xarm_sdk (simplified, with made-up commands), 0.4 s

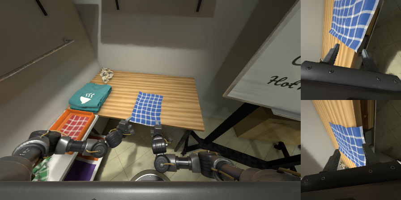R 476 -44 67, 85 1 -52, -52 8 -85, 60. L 506 156 66, 81 -26 -52, -52 8 -85, 60. Base. Head 0 49. Camera 128 0 757, 66 0 -75, 0 -100 0
right.set_servo_cartesian([475.9, -44.0, 67.1, -121.8, 4.2, -91.7])
right.set_gripper_position(464)
left.set_servo_cartesian([506.2, 156.5, 65.9, -121.6, -4.2, -105.5])
left.set_gripper_position(464)
base.move(0.0, 0.0, 0.0)
head.move(0.0, 48.8)

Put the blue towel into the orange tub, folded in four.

right.set_servo_cartesian([477.2, -41.9, 61.8, -121.8, 4.2, -91.7])
left.set_servo_cartesian([507.5, 156.5, 60.4, -121.6, -4.2, -105.5])
base.move(0.3, 0.0, 0.0)
